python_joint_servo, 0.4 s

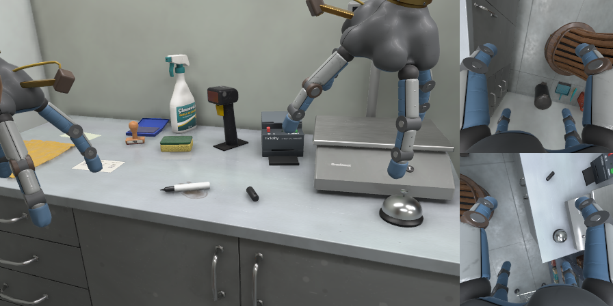R joints -43 96 108 113 -70 -82 -27, 674 -244 258, 22 27 -94, 69 -73 -5, 195, tips 0 -110 179, 109 0 179, 0 109 179, -109 0 179. L joints 88 -56 -71 147 -52 -110 14, 378 161 193, 3 -7 -100, -39 -92 5, 195, tips 0 110 179, 110 0 179, 0 -110 179, -110 0 179. Torso joints 529. Camera 81 -337 430, 82 44 -36, 46 -89 -3
right.servo_j([-0.743, 1.675, 1.888, 1.980, -1.229, -1.436, -0.474])
right.gripper.move(0.195)
right.move_thumb(0.000, -0.110, 0.179)
right.move_index(0.109, 0.000, 0.179)
right.move_middle(0.000, 0.109, 0.179)
right.move_ring(-0.109, 0.000, 0.179)
left.servo_j([1.532, -0.985, -1.238, 2.564, -0.904, -1.924, 0.240])
left.gripper.move(0.195)
left.move_thumb(0.000, 0.110, 0.179)
left.move_index(0.110, 0.000, 0.179)
left.move_middle(0.000, -0.110, 0.179)
left.move_ring(-0.110, 0.000, 0.179)
torso.move(0.529)

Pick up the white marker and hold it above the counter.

right.servo_j([-0.744, 1.674, 1.889, 1.980, -1.228, -1.436, -0.474])
left.servo_j([1.517, -0.934, -1.242, 2.551, -0.852, -1.916, 0.245])
